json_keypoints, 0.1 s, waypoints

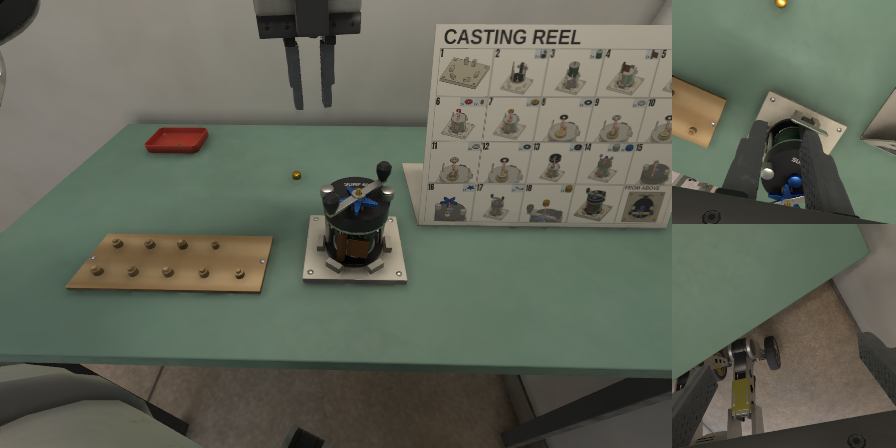R 400 -357 1075, 0 0 -100, 0 -100 0, 110. L 462 201 1054, 0 -1 -100, 55 -84 0, 27. Base. Head 22 45. Camera 115 30 1203, 65 26 -71, 37 -93 0
{"right": {"points": [400.0, -357.0, 1195.1, 400.1, -292.0, 1075.2, 400.1, -422.0, 1075.1]}, "left": {"points": [461.8, 202.1, 1174.1, 474.5, 182.0, 1054.2, 448.9, 221.0, 1054.0]}, "base": [0.0, 0.0, 0.000], "head": [0.379, 0.790]}

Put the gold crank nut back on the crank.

{"right": {"points": [400.1, -356.7, 1194.6, 400.1, -291.6, 1074.6, 400.1, -421.6, 1074.6]}, "left": {"points": [481.7, 224.3, 1159.5, 499.0, 208.1, 1039.6, 464.5, 239.7, 1039.5]}, "base": [-0.2, 0.0, 0.000]}
